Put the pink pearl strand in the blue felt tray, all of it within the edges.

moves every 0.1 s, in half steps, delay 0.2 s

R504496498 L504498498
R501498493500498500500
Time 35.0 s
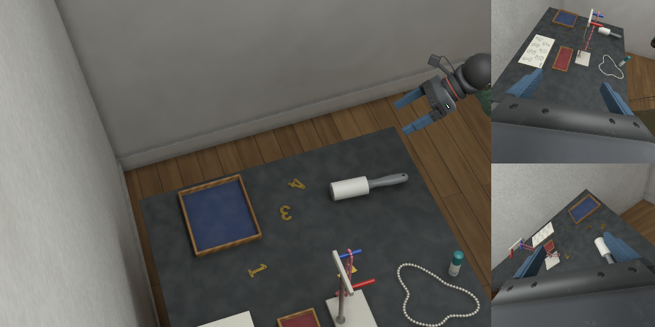C554 R566853536416550482499532595110e666929591 L549855354467558575593505537110e648906265

R498498483503496501493
R492500466504492500500
R487502446509486500493
R481506427511480499500
R477510409513476500493
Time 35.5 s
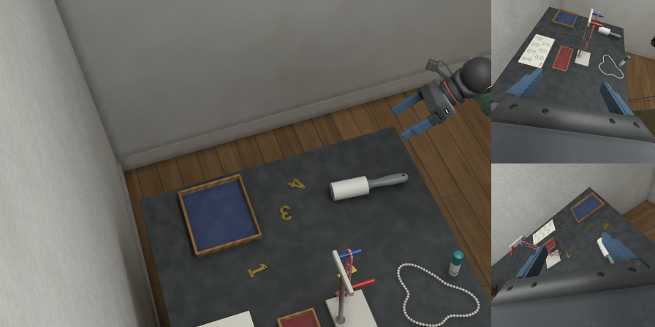C554 R564853531417551479495530595096e664927592 L549855354467558575593505537110e648906265

R474510399513474500500
R474510394513472500492e461414533
R474510394513470500500
R474510394513470500493
R476510402513474500500
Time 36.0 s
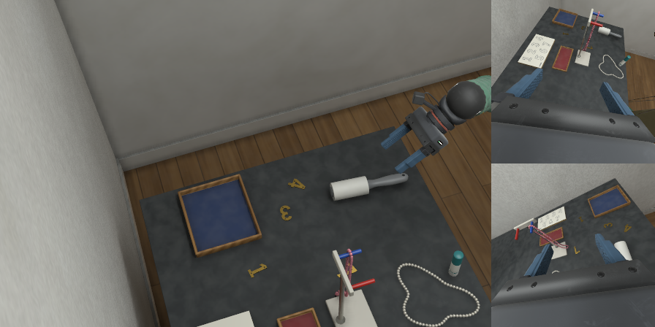C554 R557857506423555468473518595081e656912599 L549855354467558575593505537110e648906265

R480508414512476501500
R483506426509478500492e470352524
R487504437507482501500e479348521
R491502451506486499500e485356514
R493500459504488500500
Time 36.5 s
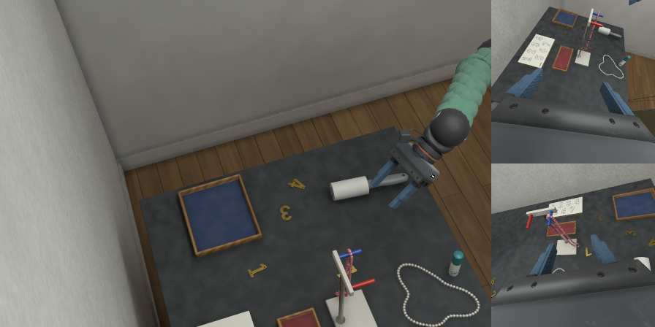C554 R550860483431560458453508588066e646879606 L549855354467558575593505537110e648906265

R491500464504490500500e500318500
R494500465504490500500e498320487
R494502456504488500496e485326470
R489502447507484501500e471334456
R486504445507484501494e460358446
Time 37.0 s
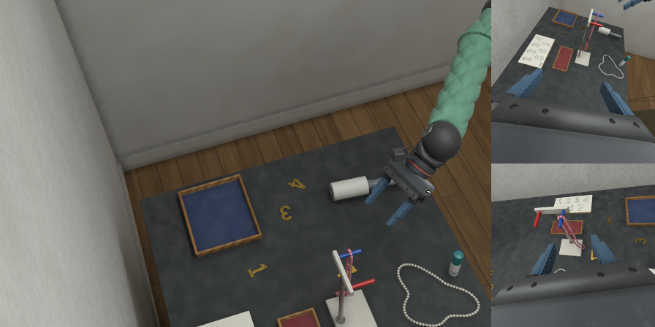C554 R547862472436562455445504583066e644840608 L549855354467558575593505537110e648906265

R492502457504488500500e464406455
R496500475502494499500e473444469
R502496490502498499500e482472482
Re488486488
hold
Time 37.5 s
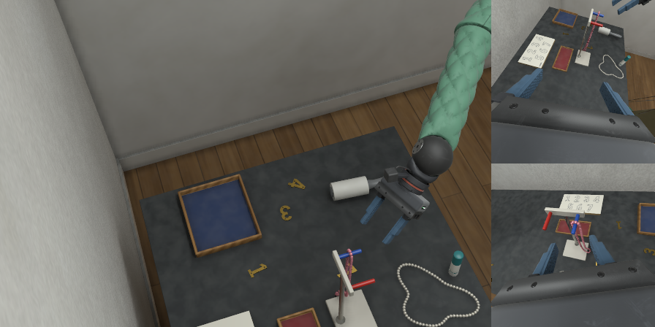C554 R543864462441564452437500578060e638811598 L549855354467558575593505537110e648906265

hold
hold
hold
R504496498
R506494499
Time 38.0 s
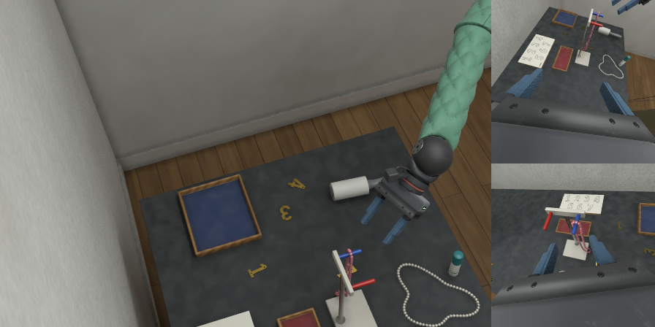C554 R544863462441565452437500578060e637811598 L549855354467558575593505537110e648906265

hold
hold
hold
R499502498
R496510496500498500497
R487522493
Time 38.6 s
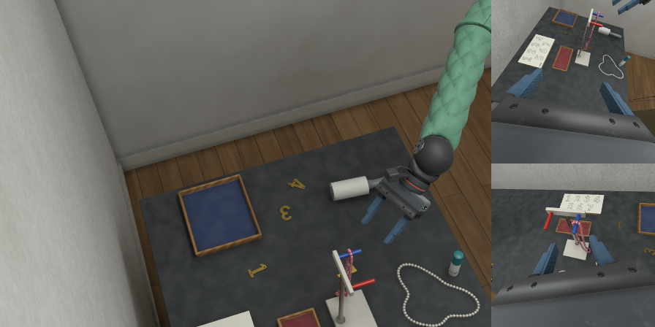C554 R544863462441565452437500578060e637811598 L549855354467558575593505537110e648906265

R482534491499498503500
R474546488499498503500
R471552486500498500500
R470548484500498500500
R474544484500498500497
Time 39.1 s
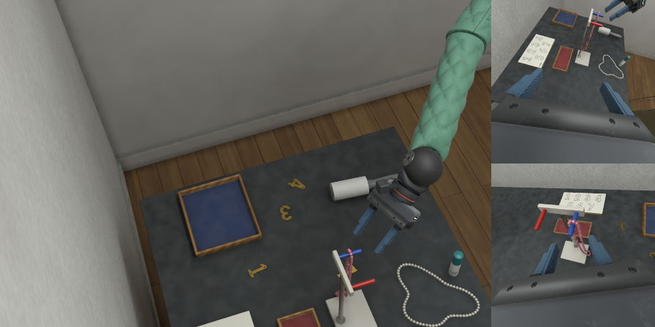C554 R538872460441564451436500577057e632810595 L549855354467558575593505537110e648906265

R476536483
R479528481501498502497
R481526480501498502497
R479524481500500500497
R484518486
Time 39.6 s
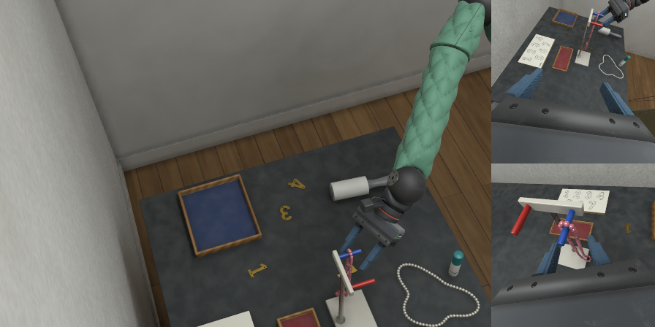C554 R531884455442564450434500575051e622808588 L549855354467558575593505537110e648906265

R492510488
hold
R502496499
hold
R502496499498500501497
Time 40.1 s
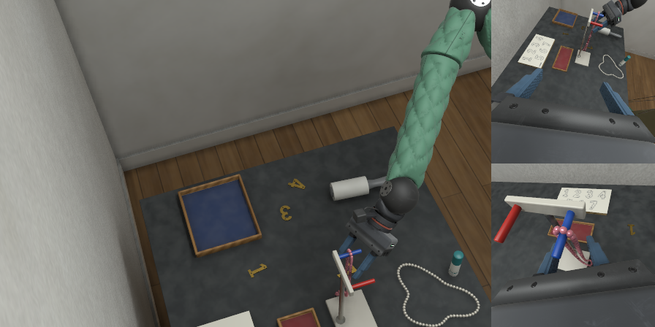C554 R527888452442564450434500575050e616808584 L549855354467558575593505537110e648906265

hold
R502496499500500500497
R502496499501500502497
R504496498501500502497
R504496500500500500497
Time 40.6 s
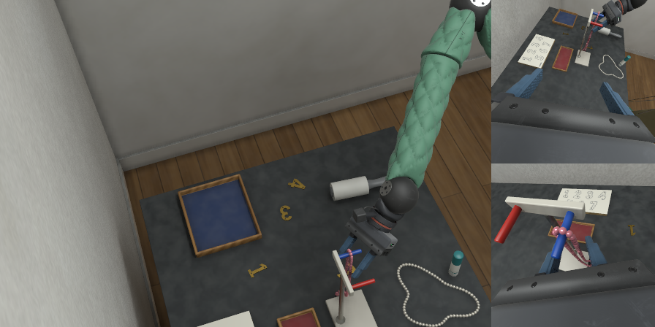C554 R527888452442564449434500575043e616809585 L549855354467558575593505537110e648906265

R504496498500500500497
R502496499500500500497
R502496499500500500497
R502496499500500500497
R504496498500500500497
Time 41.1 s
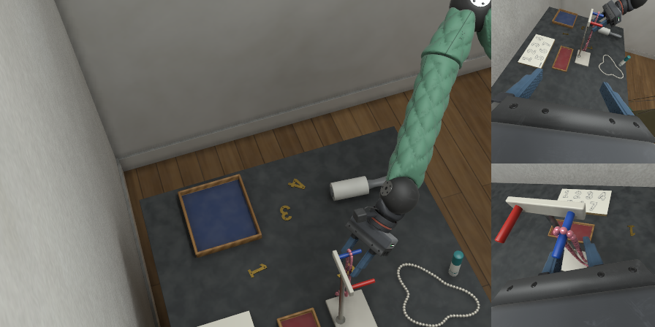C554 R527888452442564449434500575036e616809585 L549855354467558575593505537110e648906265

R504496500500500500497
R504496500500500500497
R502498499500500500497
R502498499500500500497
R502496499500500500497
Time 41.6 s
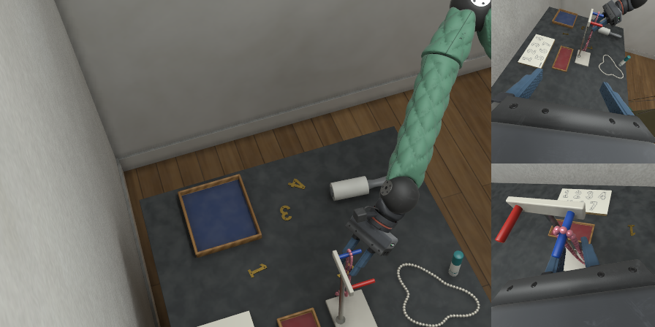C554 R527888452442564449434500575028e616809585 L549855354467558575593505537110e648906265

R504496498500500500497
R504496498501500502497
R503496501501500502497
R503496501500500500497
R504496498500500500497
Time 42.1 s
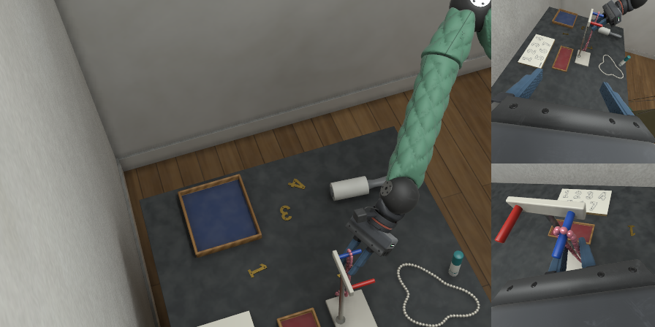C554 R527888452442564449434500575021e616809585 L549855354467558575593505537110e648906265

R504496498500500500497
R502496499500500500497
R502496499500500500497
R504496498500500500497
R504496498500500500497
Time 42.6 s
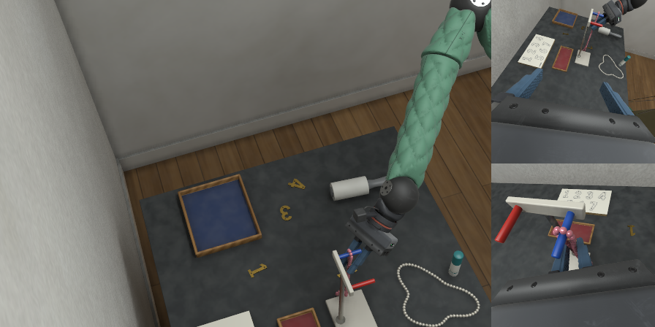C554 R527888452442564449434500575014e616809585 L549855354467558575593505537110e648906265

R502496499500500500497
R502498499500500500497
hold
R504496500501500502497
hold
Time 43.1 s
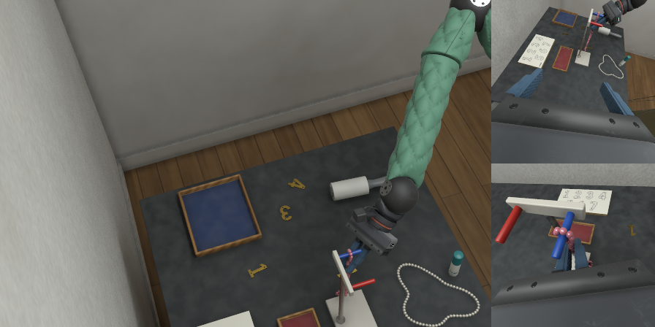C554 R527888452442564449434500575007e616809585 L549855354467558575593505537110e648906265

R502498499
hold
hold
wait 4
R507494501
R513490503
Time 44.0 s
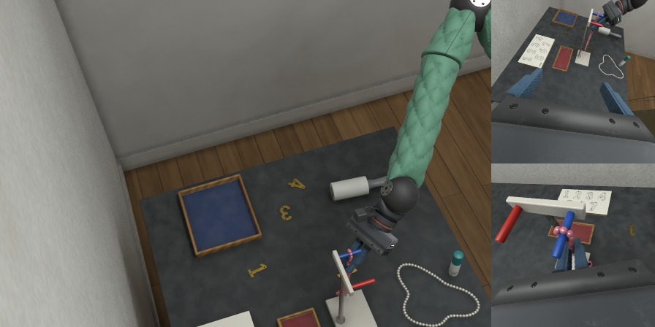C554 R527888452442564449434500575007e616809585 L549855354467558575593505537110e648906265

R518484505e502484495
R525478505e507482496
R532474506502500499500e511490504 L504496498
R536470509e516498510
R541464511e523498515
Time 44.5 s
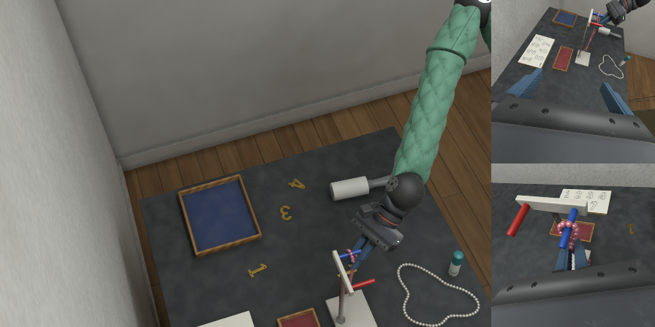C554 R531885454442564449434500575007e619808587 L549855354467558575593505537110e648906265

R549460514e532502520
R555454515e537506524
R554452518e538514528
R547452523500502500500e538520528
R536458527e533528526
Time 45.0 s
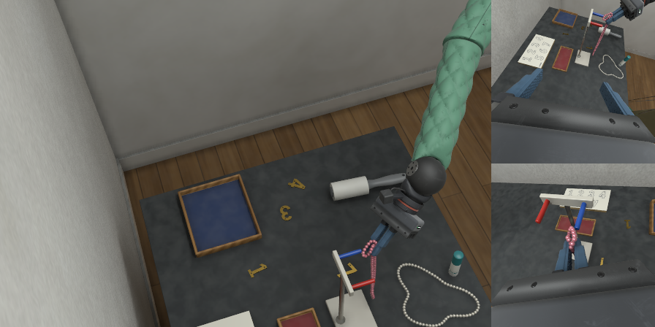C554 R543875457442564450434500575007e629811594 L549855354467558575593505537110e648906265

R519462533500506500500e528532524
R503470541500508500500e523532520
R484476548500512500500e517534516
R467482554502514499500
R446492558501518497500
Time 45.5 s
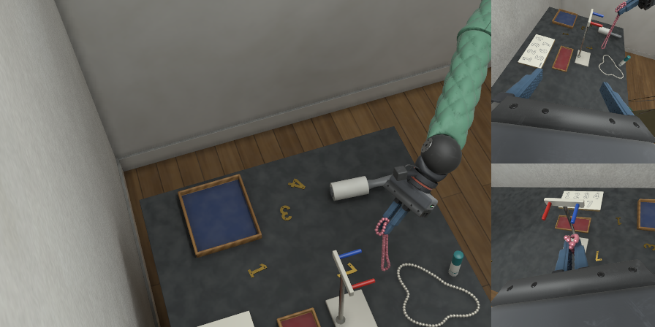C554 R548866466440564452438500578007e640823603 L549855354467558575593505537110e648906265

R427498561501520497500
R417504562502522499500
R412504562502524499500
R410504561500526500500
R407504560500526500500
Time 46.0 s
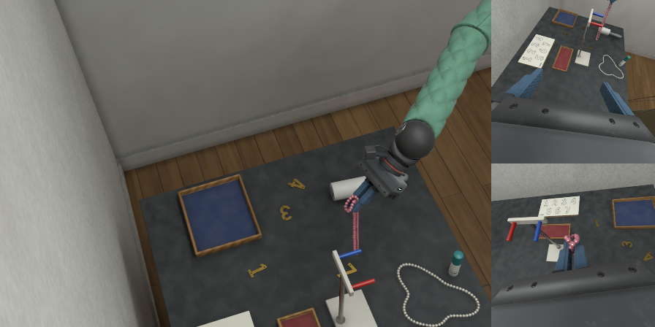C554 R530866482434566464452501588007e642827605 L549855354467558575593505537110e648906265

R407506555502524499500
R403504553502524499500
R403504548502526499500
R403504544500526500500
R402506540501524502500
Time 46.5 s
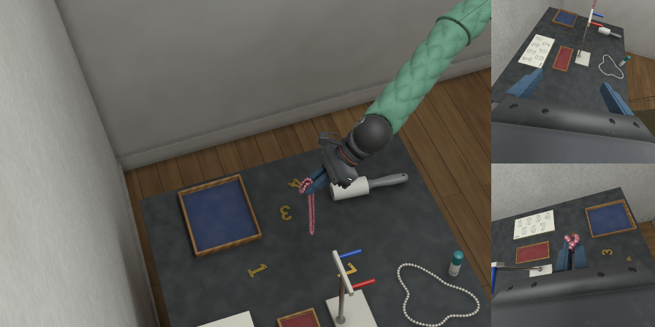C554 R504868498428567480474501596007e635814598 L549855354467558575593505537110e648906265

R399506539503524501500
R400504536502524499500
R400502532500524500500
R404504528500524500500
R411504524502522499500
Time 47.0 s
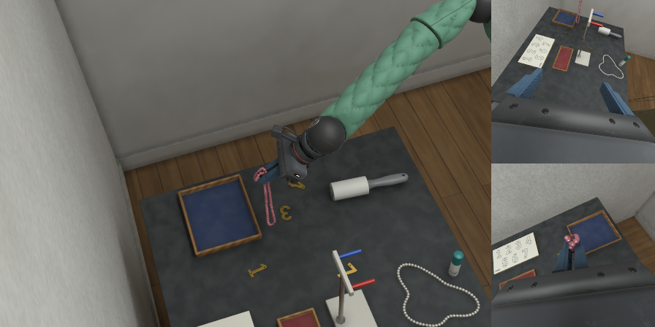C554 R476871509427568497496500600007e620801584 L549855354467558575593505537110e648906265

R421502521502518499500
R435500517500516500500
R450498512501514502500
R463498507501510502500
R475498504500506500500
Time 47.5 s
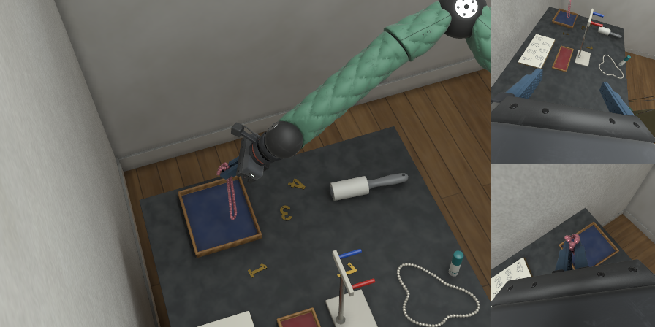C554 R454873516428569510514500599007e604796567 L549855354467558575593505537110e648906265

R487498502500504500500
R496494500
hold
hold
hold
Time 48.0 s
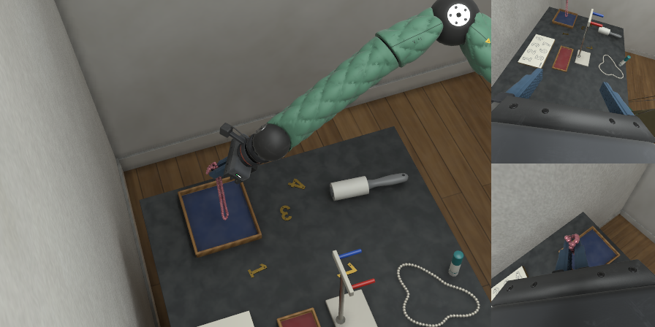C554 R449873517429569513518500598007e599796562 L549855354467558575593505537110e648906265

hold
hold
hold
hold
hold
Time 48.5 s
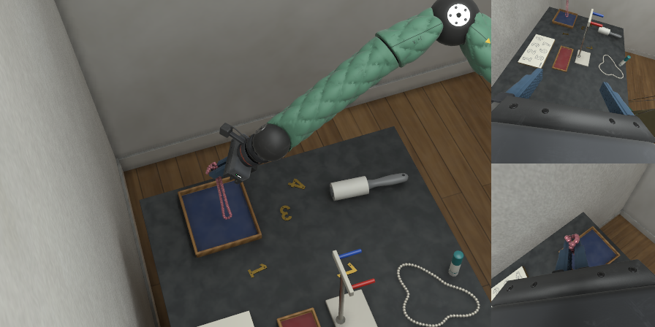C554 R449873517429569513518500598007e599796562 L549855354467558575593505537110e648906265

hold
hold
hold
hold
hold
hold
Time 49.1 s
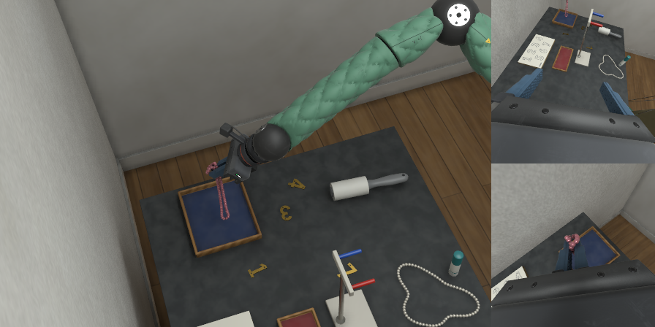C554 R449873517429569513518500598007e599796562 L549855354467558575593505537110e648906265

hold
hold
hold
hold
R500498504
R494502510
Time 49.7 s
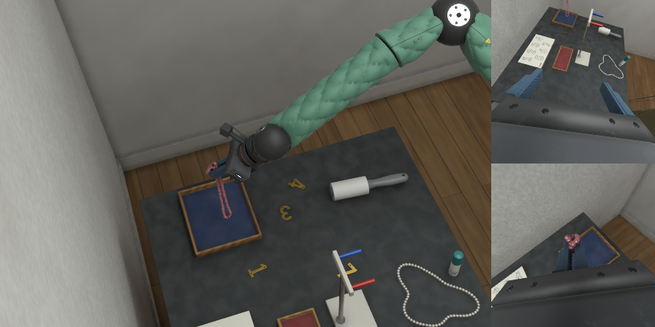C554 R449873517429569513518500598007e599796562 L549855354467558575593505537110e648906265

R486512516
R480526519
R487544515
R497558508
R502566508
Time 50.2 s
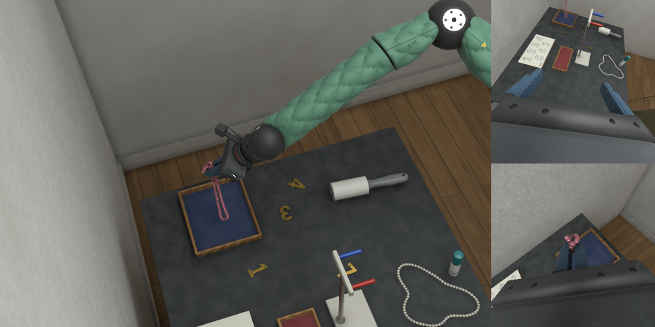C554 R445878521429569513518500598007e596798561 L549855354467558575593505537110e648906265

R503568510
R504564512
R505568515
R503566514
R504568516
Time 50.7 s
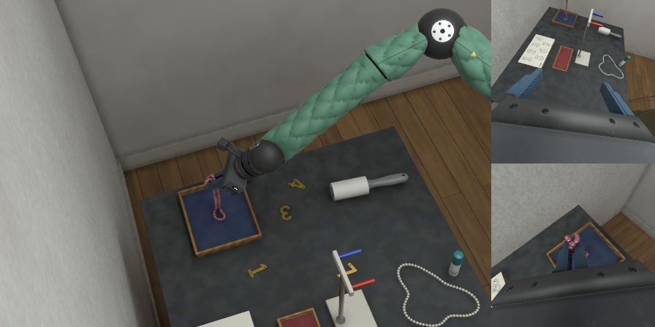C554 R444897524429569513518500598007e592805560 L549855354467558575593505537110e648906265

R503566514
R503562514
R503558514
R504552513
R504542509
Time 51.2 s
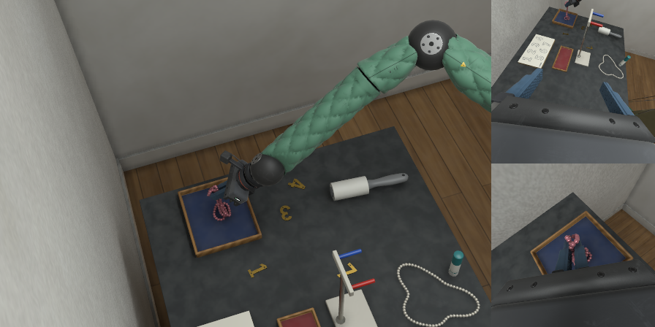C554 R444916528429569513518500598007e588814560 L549855354467558575593505537110e648906265

R504536507
R504532507
R504530507
R503524505
R502516504e478512473
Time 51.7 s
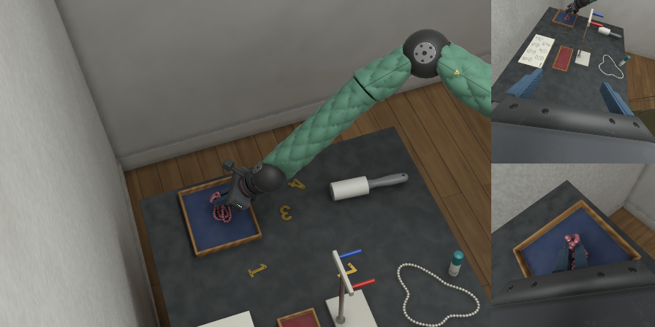C554 R444928531429569513518500598007e586821560 L549855354467558575593505537110e648906265

Re480506474
R504498498
hold
hold
hold
hold
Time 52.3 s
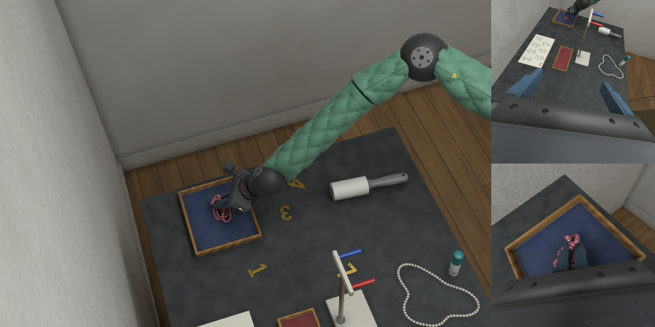C554 R444932531429569513518500598007e584823559 L549855354467558575593505537110e648906265

R504496500500500500538
hold
hold
hold
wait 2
R505490497
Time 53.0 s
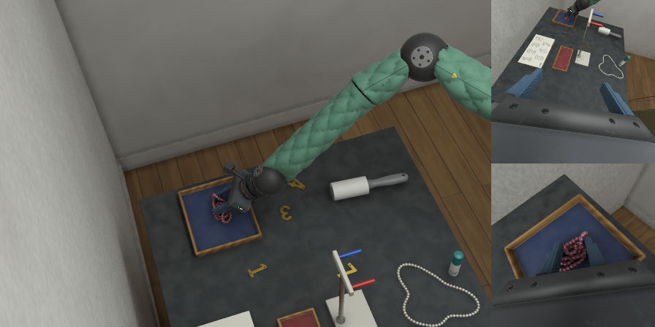C554 R444932531429569513518500598045e584823559 L549855354467558575593505537110e648906265

R510482497
R516466496
R525448496
R531434496
R533430495
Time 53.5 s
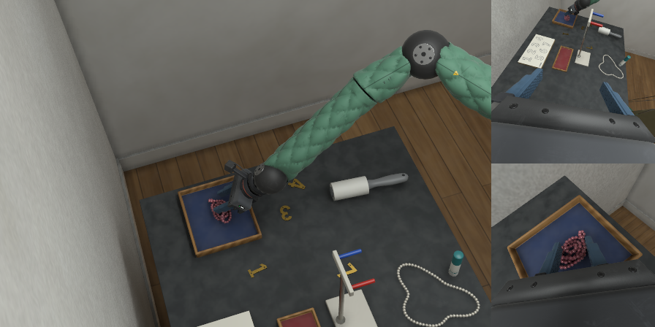C554 R446929531429569513518500598045e586821561 L549855354467558575593505537110e648906265

R532420493e520460504
R534408492e525454505
R535404494e527458509
R531412496e523466506
R525434496e513476500
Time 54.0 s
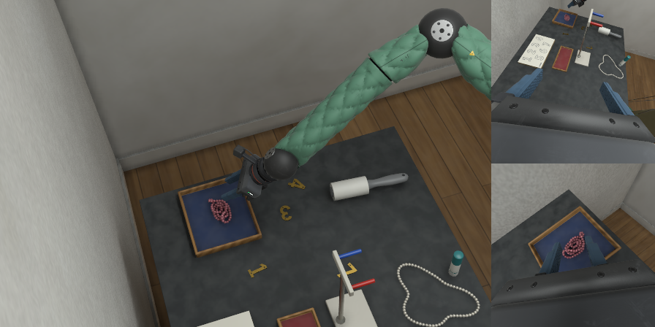C554 R454909530428569513518500598045e596810568 L549855354467558575593505537110e648906265

R518454496e504484494
R510472497
hold
hold
hold
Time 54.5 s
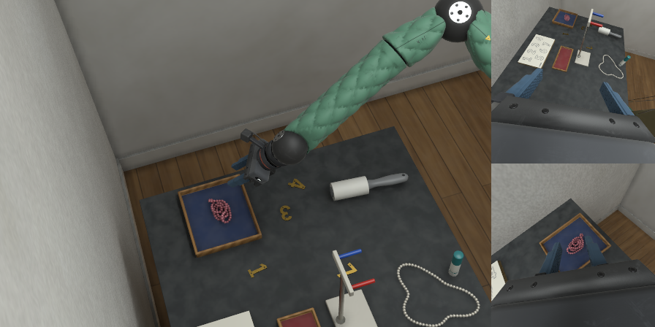C554 R459894529429569513518500598045e604803572 L549855354467558575593505537110e648906265

hold
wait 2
R504494500
hold
hold
R502494499
